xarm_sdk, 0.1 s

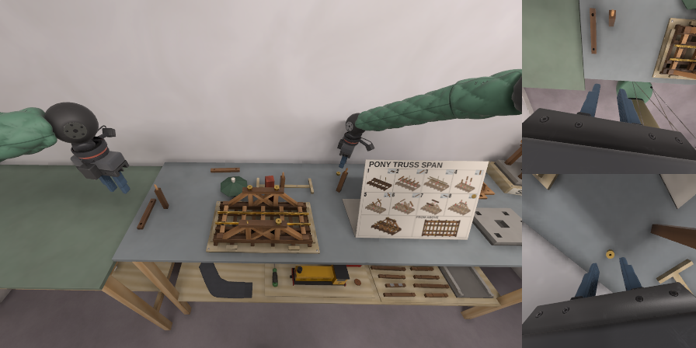R 910 -372 960, 0 0 -100, -87 49 0, 38. L 540 426 1161, 0 0 -100, -15 -99 0, 32. Base. Head 1 43. Camera 147 4 1599, 73 2 -69, 3 -100 0
right.set_servo_cartesian([910.0, -371.7, 959.9, -180.0, -0.1, -119.6])
right.set_gripper_position(293)
left.set_servo_cartesian([540.2, 426.0, 1161.2, 179.8, -0.1, -8.8])
left.set_gripper_position(246)
base.move(0.0, 0.0, 0.0)
head.move(1.4, 43.0)

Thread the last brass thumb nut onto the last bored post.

right.set_servo_cartesian([909.4, -371.5, 949.1, -180.0, -0.1, -119.6])
left.set_servo_cartesian([540.2, 426.1, 1161.0, 179.8, -0.1, -8.8])
base.move(0.0, 0.1, 0.0)
head.move(1.3, 42.9)
